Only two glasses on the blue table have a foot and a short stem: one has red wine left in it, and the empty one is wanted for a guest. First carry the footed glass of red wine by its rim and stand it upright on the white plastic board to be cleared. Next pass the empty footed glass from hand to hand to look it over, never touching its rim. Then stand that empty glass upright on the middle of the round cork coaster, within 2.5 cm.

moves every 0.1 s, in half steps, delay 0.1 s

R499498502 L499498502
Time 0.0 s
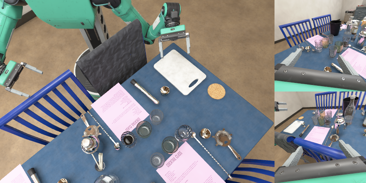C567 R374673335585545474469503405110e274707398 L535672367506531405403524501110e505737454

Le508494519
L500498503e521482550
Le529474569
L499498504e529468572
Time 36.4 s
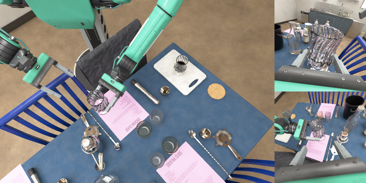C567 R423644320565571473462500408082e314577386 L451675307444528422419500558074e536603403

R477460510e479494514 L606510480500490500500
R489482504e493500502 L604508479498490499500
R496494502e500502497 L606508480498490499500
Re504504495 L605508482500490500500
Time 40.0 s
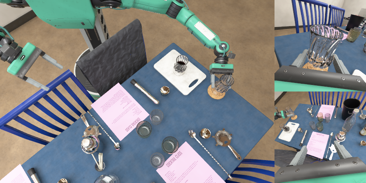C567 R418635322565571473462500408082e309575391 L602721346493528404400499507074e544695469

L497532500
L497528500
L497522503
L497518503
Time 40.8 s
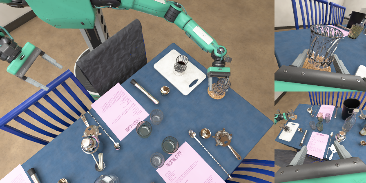C567 R418635322565571473462500408082e309575390 L602729346494527404400500507074e542701466

L497508503502500501524
hold
hold
hold
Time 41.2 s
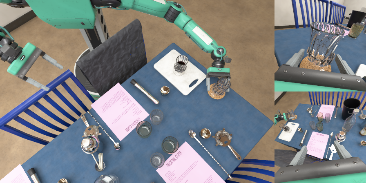C567 R418635322565571473462500408082e309575390 L602731346494528404400500507098e541701466

L497494503
L500492516
L502490530
L503484551
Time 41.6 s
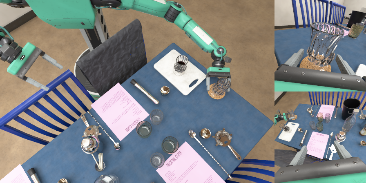C567 R418635322565571473462500408082e309575390 L602730347493528404400500507098e541701467

L505476571
L515466584
L530458584
L554452564
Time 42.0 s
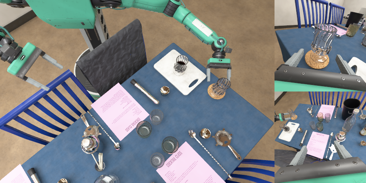C567 R418635322565571473462500408082e309575390 L604725361493528404400500507098e539698477

L569448538
L566452520
L552462511
L531476507
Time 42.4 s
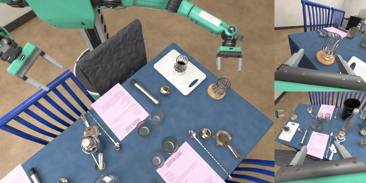C567 R418635322565571473462500408082e309575390 L617715371493527404400499507098e543692476

hold
hold
hold
hold
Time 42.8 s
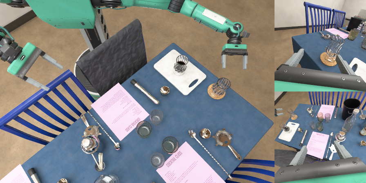C567 R418635322565571473462500408082e309575390 L621713371493527404400499507098e545690474

hold
hold
hold
L497498500
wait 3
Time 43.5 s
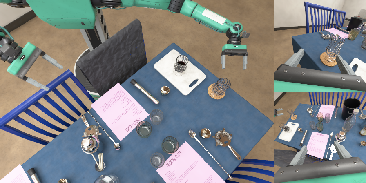C567 R418635322565571473462500408082e309575390 L621713371493527404400499507098e545690473

hold
hold
hold
hold
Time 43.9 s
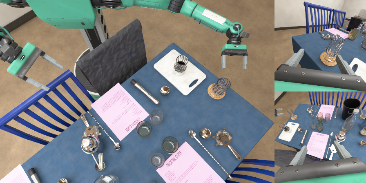C567 R418635322565571473462500408082e309575390 L621713371493527404400499507098e545690473

hold
hold
hold
hold
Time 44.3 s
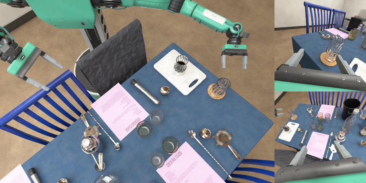C567 R418635322565571473462500408082e309575390 L621713371493527404400499507098e545690473

done
